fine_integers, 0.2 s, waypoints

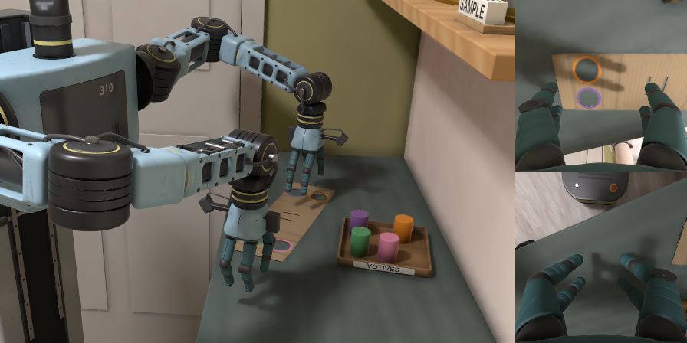R 399 55 54, 0 0 -100, -7 100 0, 47, tips 19 -31 131, 19 31 131, -19 31 131, -19 -31 131. L 327 479 56, -1 0 -100, 7 -100 0, 112, tips 19 66 131, 19 -66 131, -19 -66 131, -19 66 131. Base. Camera 785 -687 593, -41 82 -39, 89 46 3
39869,5496,5407,1100,-31389,-9,4662,1857,-3134,13073,1857,3147,13097,-1857,3148,13097,-1857,-3137,13095,32697,47920,5580,31363,1100,-148,11170,1857,6610,13105,1857,-6607,13105,-1857,-6607,13105,-1857,6613,13102,0,0,0

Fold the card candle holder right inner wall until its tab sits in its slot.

39851,5500,5426,1097,-31390,-6,4652,1857,-3160,13052,1857,3138,13108,-1857,3138,13108,-1857,-3122,13107,32699,47860,5358,31381,1100,-89,11170,1857,6610,13104,1857,-6607,13105,-1857,-6607,13105,-1857,6613,13102,0,-1,-2
